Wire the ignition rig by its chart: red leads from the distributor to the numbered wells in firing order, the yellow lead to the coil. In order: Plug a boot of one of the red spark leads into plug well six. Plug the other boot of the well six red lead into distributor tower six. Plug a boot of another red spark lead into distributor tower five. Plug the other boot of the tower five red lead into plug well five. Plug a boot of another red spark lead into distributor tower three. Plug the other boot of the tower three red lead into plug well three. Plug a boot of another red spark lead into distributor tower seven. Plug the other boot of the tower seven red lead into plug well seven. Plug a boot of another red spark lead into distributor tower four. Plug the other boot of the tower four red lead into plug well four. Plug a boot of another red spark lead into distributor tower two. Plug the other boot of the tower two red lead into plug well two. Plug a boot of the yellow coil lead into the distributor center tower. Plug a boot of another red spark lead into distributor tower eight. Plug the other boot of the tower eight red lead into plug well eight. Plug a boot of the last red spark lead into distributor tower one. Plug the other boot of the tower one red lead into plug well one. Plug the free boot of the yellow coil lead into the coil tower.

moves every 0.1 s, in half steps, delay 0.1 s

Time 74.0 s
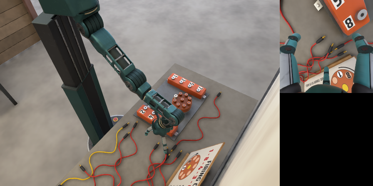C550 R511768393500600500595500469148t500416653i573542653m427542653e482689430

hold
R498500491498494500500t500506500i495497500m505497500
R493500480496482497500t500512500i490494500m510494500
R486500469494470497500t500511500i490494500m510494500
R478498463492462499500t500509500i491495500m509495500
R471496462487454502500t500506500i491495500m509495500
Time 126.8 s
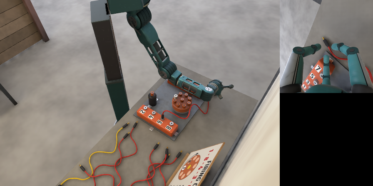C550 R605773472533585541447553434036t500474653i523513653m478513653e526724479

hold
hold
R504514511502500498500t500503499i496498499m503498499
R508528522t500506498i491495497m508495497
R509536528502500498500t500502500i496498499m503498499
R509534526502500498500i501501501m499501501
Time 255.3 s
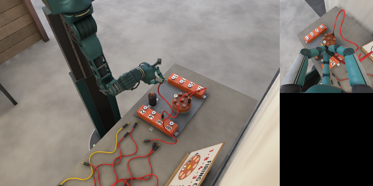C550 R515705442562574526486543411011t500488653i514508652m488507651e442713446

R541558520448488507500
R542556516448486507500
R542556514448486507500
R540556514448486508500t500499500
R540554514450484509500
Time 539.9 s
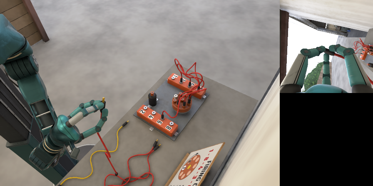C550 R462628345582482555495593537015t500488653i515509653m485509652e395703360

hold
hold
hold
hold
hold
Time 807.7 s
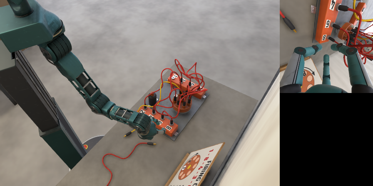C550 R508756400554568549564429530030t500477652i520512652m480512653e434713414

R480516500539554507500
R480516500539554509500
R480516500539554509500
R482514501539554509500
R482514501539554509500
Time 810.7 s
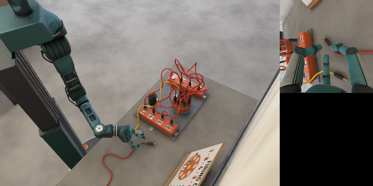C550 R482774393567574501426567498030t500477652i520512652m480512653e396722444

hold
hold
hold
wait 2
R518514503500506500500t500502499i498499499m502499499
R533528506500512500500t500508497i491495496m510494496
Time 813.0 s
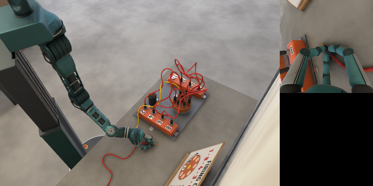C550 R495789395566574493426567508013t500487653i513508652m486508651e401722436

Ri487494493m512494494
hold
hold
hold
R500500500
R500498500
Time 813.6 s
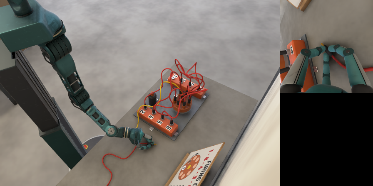C550 R495789395567574493426567508013t500488653i513508652m486508652e401722436

R500492502
R500488500
R500480500t500500499
R500478500t500500498
R500478500
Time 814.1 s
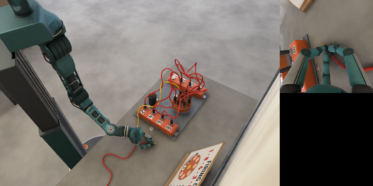C550 R495786395566574493426567508013t500488653i513508652m486508652e400722438

R500482500t500501498
hold
Rt500502500
hold
hold
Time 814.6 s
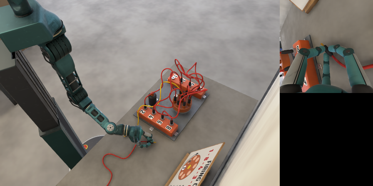C550 R495783395566574493426567508013t500487652i513508652m486508652e398722439

hold
R503484496496498497500
R505470495493494493500
R505456493490490490500
R505446493486488487500
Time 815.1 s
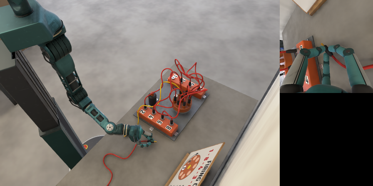C550 R495779394569572493428569503013t500488652i513508652m486508652e398722439

R505432493483484485500
R507422493479480484500
R509414496472476485500
R508410500468472484500
R509410504466470485500
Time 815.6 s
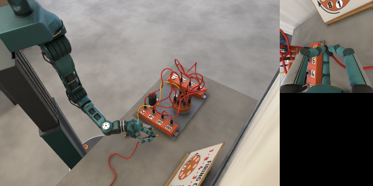C550 R497759393579560492440576477013t500488652i513508652m486508652e397722440

R511414508466470487500
R511416516465470491500
R510418520463470493500
R512420525461470493500
R511422527459470492500t500500501
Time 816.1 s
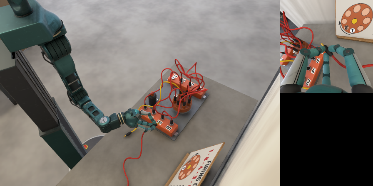C550 R500736397586551497458567439013t500488652i513508652m486508652e400722438

R513424531458472494500
R513428537456474496500
R512428545456478494500t500501500
R510428553457480492500
R509430561459482490500t500501499
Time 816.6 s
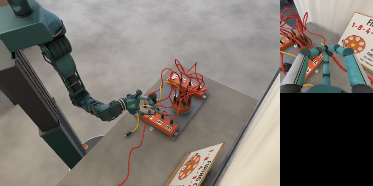C550 R503717406589545498478538410013t500488653i513508652m486508652e404722434

R509434569461486489500
R508440577466488487500
R508446585470488486500
R513460594476488487500
R516476601482488488500
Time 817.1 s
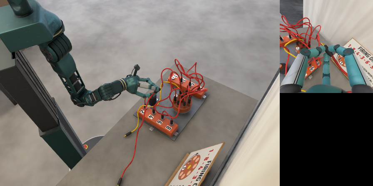C550 R506701426594534495492508401013t500488652i513508652m486508652e404722435

R513490604483486491500
R509500605481482494500
R505504605478480496500
R501504602476480498500
R500504600472478499500
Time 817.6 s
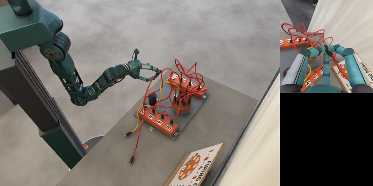C550 R509699454596528503506490401013t500488652i513508652m486508652e403722436

R498504599467476500500
R498512595465476502500
R503522592464478506500
R506536587463482511500
R510550579463484515500
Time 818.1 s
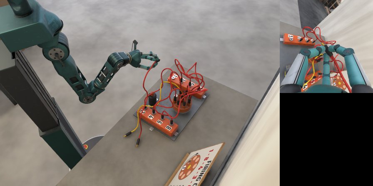C550 R509703479594532512525461411013t500488652i513508651m486508652e411722440

R509562571462488517500
R507570560462490519500
R506576546459494521500t500501500
R509578530457498522500
R517578505457502522500
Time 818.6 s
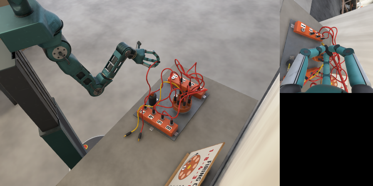C550 R511721495586550504540438432013t500488653i513508651m486508652e422719449

R528576483459508523500
R537572466463514522500
R543566455465516522500
R551558446469516523500
R556550441473518525500
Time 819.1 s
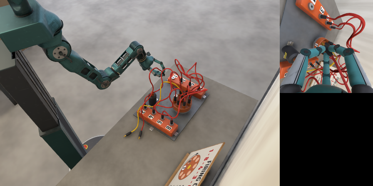C550 R519741487573563476548427452013t500488653i513508651m486508652e432714457

R555538437479518525500
R552528439484518521500
R546520441488516518500
R538512448493512515500
R528506458496510509500
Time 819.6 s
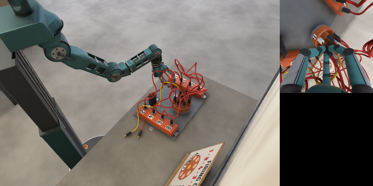C550 R532749471555570455555429456012t500488653i513508651m486508652e449703460

R522502468497508506500t500500499
R514500478497506504500
R508498489
R503500494500500502500
hold
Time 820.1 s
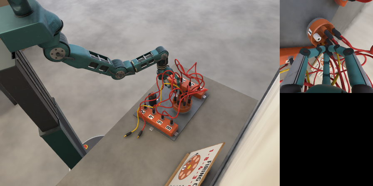C550 R536750464550571451555430454013t500488652i513508651m486508652e456698459

hold
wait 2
R500506502498498502500
R500514502495494503500
R500516502493490505500
R498516502493492505500
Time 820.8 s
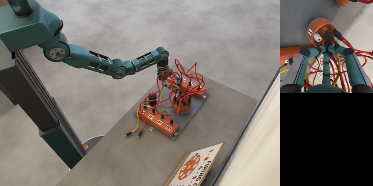C550 R537751464550571451557430457013t500488652i513508651m486508652e457697460

R500514500495496503500
R500510500
R500508500
R498510500
R498510500
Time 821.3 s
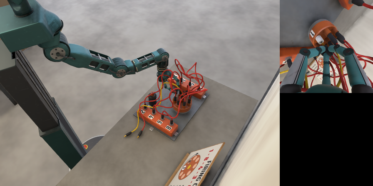C550 R537755464550571450560430461013t500488652i513508651m486508652e458696461

R500510500
R500510500
R500510500
R500510500
R500510500
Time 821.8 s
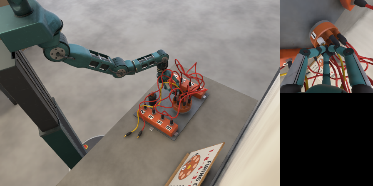C550 R536757464550571450560430461012t500488652i513508651m486508652e458696461

hold
hold
R500504500
hold
Ri491495495m509495495
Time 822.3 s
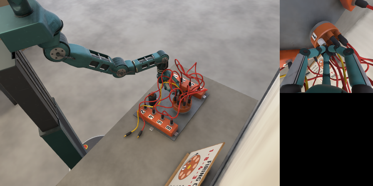C550 R537758464550571450560430461012t500488652i513508651m486508652e458696461

Ri497498498m503498498
Ri501500500m499500500
R502496498505506497500t500498500
R504488499510512492500t500497500i501501500m499501500
R505482497512514490500t500496500i502501500m498501500
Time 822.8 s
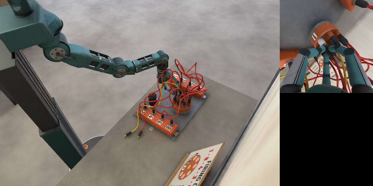C550 R536758464550571450559430460015t500488652i514508651m484509652e458696460

R505480497510514490500t500496500i503502500m497502500
Ri502501500
R500496500503504496500i500500499m499500500
R500500500i499500500m501499500
R500500500500500500500t500498501i500500501
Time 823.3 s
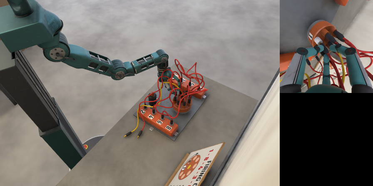C550 R537755464550571450550430450022t500482652i517510651m481511652e456698459

Rt500497500i501501501m501500500
Rt500497500i491495500m509495500
Ri481489489m519489489
Rm519489489
Ri482490487m518489488
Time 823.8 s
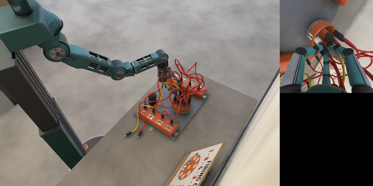C550 R537755464550571450550430450015t500479652i510506651m488507652e456699459

Ri482490487m518490487
hold
hold
hold
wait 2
R502504498
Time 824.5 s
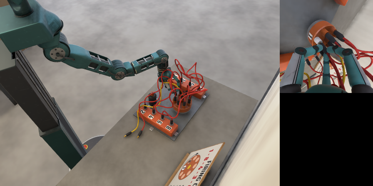C550 R537755464550571450550430450013t500479652i509505649m489506650e456699459

R507510497
R507516497
R505522497
R503530494
R503534494
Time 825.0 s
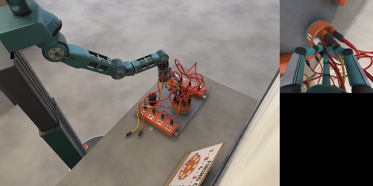C550 R538755464551571450549429450013t500479652i509505648m488507650e458697459

R503532496
hold
R500512500
R498502502
R498498502
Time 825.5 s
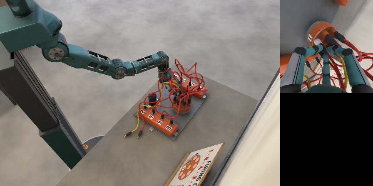C550 R538757463550571450550429449013t500479652i509505648m488507650e458697459

R498496502
hold
R498496502
hold
Rt500501500
Rt500498501i503502501m497502501
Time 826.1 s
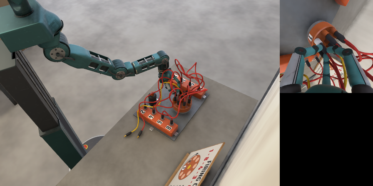C550 R538756463550571450550430449014t500478652i509505649m488507650e457698459

Ri515509505m489506504
Ri517510505m488507504
Rt500499500i516510504m491505502
Ri512507502m498501500
Rm502499499
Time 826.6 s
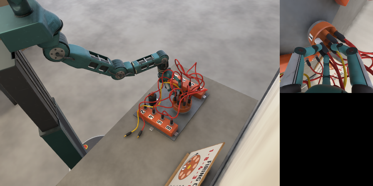C550 R538756464550571450550430450033t500477653i522512653m477513653e457698459

hold
Ri506503502
Ri505503502
hold
R504488501i504502502e502488500
R504474501e502474500
R504464501i503502501e502464500
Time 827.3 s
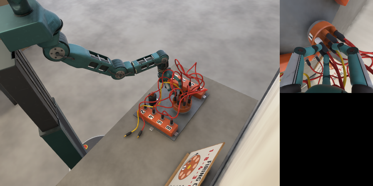C550 R538755464550571450550430450033t500477653i523513653m479512653e457697459

R502468498i502501501e502466500
R500480498
Ri501501500
Rm501500500
Ri501500500
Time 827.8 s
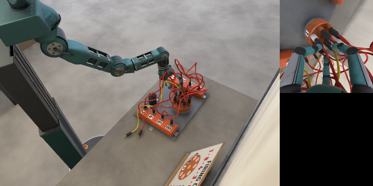C550 R538750464550571450550430450032t500477653i522513653m480512653e457691459

Ri501500500
R498498502t500498500i502501500m499501500
R483492513t500497500i503502500m497502500
R466484530
R444476550i502501500m497502500
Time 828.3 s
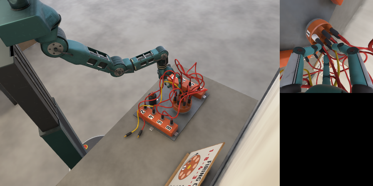C550 R536749466550571451550430449035t500474653i524514653m479512652e456692459

R427472564i499499500
R415470574
R408472576
R405474572497496495500m501500500
R407476562496490491500
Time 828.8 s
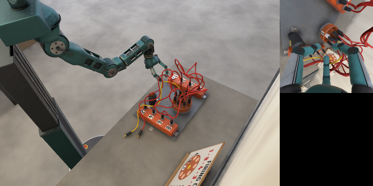C550 R516741483551571451550429450037t500474653i523513653m476514652e444699465

R413478541491476482500
R423478518484460475500
R433480502479448474500
R440480493476446477500
R448484486473444483500
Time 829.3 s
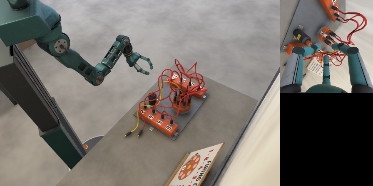C550 R495735491576554464548416475037t500474653i523513653m477513652e422710461

R454486483472444489500
R459488480469444492500
R458488476467444494500
R457488468466446496500
R459488460465446500500
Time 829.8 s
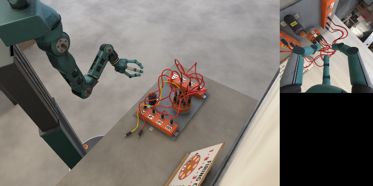C550 R484731487591541496541411522037t500474653i523513653m477513652e406716443

R460490454465448504500
R463490450462450505500
R464490451460452505500
R467492447457454504500
R473496450451462501500
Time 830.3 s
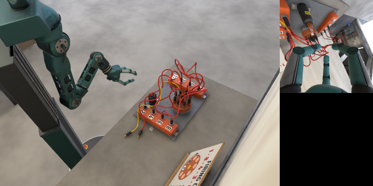C550 R473728475585548523523428565037t500474653i523513653m477513652e394715426

R478498453446470496500
R482502454442472495500
R486504453441474499500
R490506453442476507500
R493508452443478514500
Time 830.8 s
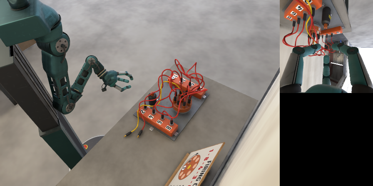C550 R468728462578559520499469595037t500474653i523513653m477513652e388713417

R495510450445480524500
R495514450449482533500
R499520443462488542500
R500526433474496550500
R506536424485508550500
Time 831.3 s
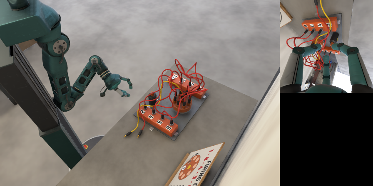C550 R466733447556583501485508599037t500474653i523513653m477513652e387714422

R513546419490518545500
R525560419486528540500
R537570423483532536500
R549576432482536531500
R558580442487538528500
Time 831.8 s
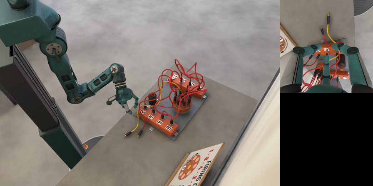C550 R471748426519597483501517599037t500474653i523513653m477513652e398716435

R551580457489536524500
R536576470492532521500
R517568483493524515500
R503560493497516507500
R496544497500508502500
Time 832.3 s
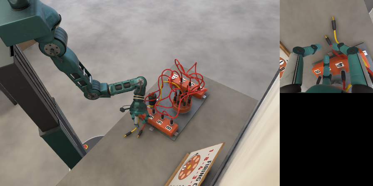C550 R480768416494596474523527593037t500474653i523513653m477513652e421714439

R498524498500504500500
R500510500
hold
hold
hold
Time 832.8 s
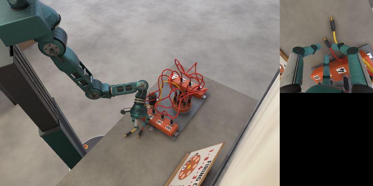C550 R480772416493596474526527593037t500474653i523513653m477513652e424713439

hold
R499520494t500501500i498499500m501500500
R500538488t500506498i493496497m506496498
R503542486502500500500t500502500i498499500m502499500
R504532491t500505499i494497498m506497498
R503522494t500499501i502501501m499501501
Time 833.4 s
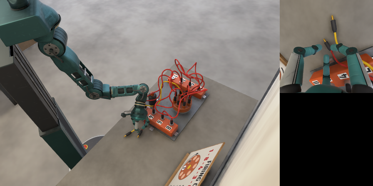C550 R480778414492596474526527593028t500477652i519511651m481511652e425713439

R501512496
hold
hold
R500500500
hold
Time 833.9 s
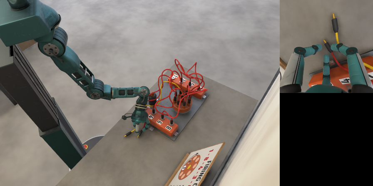C550 R480782413492596474526527593031t500477653i520512652m480512652e426712439

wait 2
R498516498502500498500
R497532495
R495532495502502498500
R498520498
R500510498
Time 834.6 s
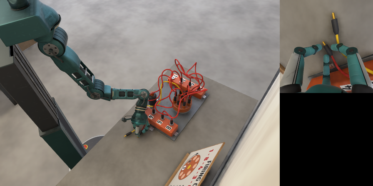C550 R480786412493597476527525593031t500477653i520512652m480512652e427712438

hold
hold
hold
hold
Rt500509500i488493499m513493497
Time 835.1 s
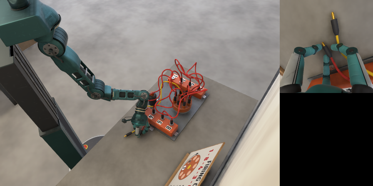C550 R480788412493597476527525593031t500477653i520512652m480512652e427712438

Ri481489490m519489490
Rt500508500i481489489m519489489
Rt500505499i481489488m518489488
Rt500507498i482489488m518490488
Rt500509497
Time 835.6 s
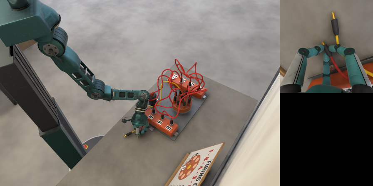C550 R480788412493597476527525593016t500483653i515508651m488507650e427712438

Rt500511496
Rt500513495
Rt500514494
hold
R500502502
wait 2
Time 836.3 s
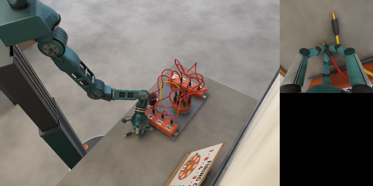C550 R480787412493597476527525593014t500485653i515509651m488507649e427712438

hold
R500500502
R500494502
R500490500
R500482500
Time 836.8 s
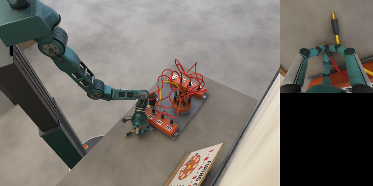C550 R480787412493597476527525593014t500486653i515509651m488507649e427712438

R498478500
R500480500
R500484500
R500490500
R500496500
